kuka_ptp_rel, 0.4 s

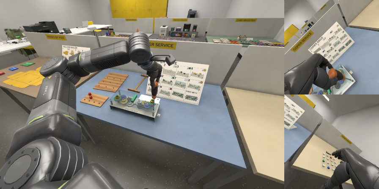R joints -32 64 47 131 58 -52 23, 405 -412 222, 42 2 -91, 91 4 42, 96, tips 15 -12 123, 21 106 124, 4 106 125, -13 107 122, -28 104 102. L joints 106 63 -82 118 73 -86 60, 461 267 293, 0 0 -100, -100 -9 0, 12, tips 16 -26 124, 16 -61 125, 7 -45 62, -11 -43 56, -22 -42 51. Torso joints 288. Base. Head 37 38. Camera 80 51 589, 60 47 -64, 60 -80 -3

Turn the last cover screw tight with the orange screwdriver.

R: PTP_REL {A1 0.03, A2 0.01, A3 0.20, A4 0.15, A5 0.07, A6 -0.20, A7 0.06}
L: PTP_REL {A1 0.07, A2 2.65, A3 -0.11, A4 -0.63, A5 3.45, A6 6.38, A7 -11.32}
L: GRIP(0.0)
